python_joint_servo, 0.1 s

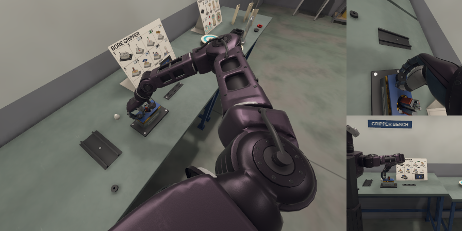R joints 90 46 -117 100 93 -33 -15, 485 -121 99, -4 -9 -99, 44 89 -10, 24, tips 13 20 105, 20 56 105, 5 56 105, -8 34 56, -18 32 50. Torso joints 758. Base. Camera 108 -45 617, 45 -33 -83, -60 -80 0
arm.servo_j([1.571, 0.808, -2.044, 1.739, 1.631, -0.573, -0.267])
arm.gripper.move(0.024)
arm.move_thumb(0.013, 0.020, 0.105)
arm.move_index(0.020, 0.056, 0.105)
arm.move_middle(0.005, 0.056, 0.105)
arm.move_ring(-0.008, 0.034, 0.056)
arm.move_little(-0.018, 0.032, 0.050)
torso.move(0.758)
base.move(0.000, 0.000, 0.000)

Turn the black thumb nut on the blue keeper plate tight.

arm.servo_j([1.596, 0.810, -2.084, 1.800, 1.385, -0.552, 0.134])
arm.gripper.move(0.019)
arm.move_thumb(0.013, 0.021, 0.104)
arm.move_index(0.020, 0.053, 0.105)
arm.move_middle(0.005, 0.051, 0.105)
arm.move_ring(-0.008, 0.034, 0.055)
arm.move_little(-0.018, 0.033, 0.050)
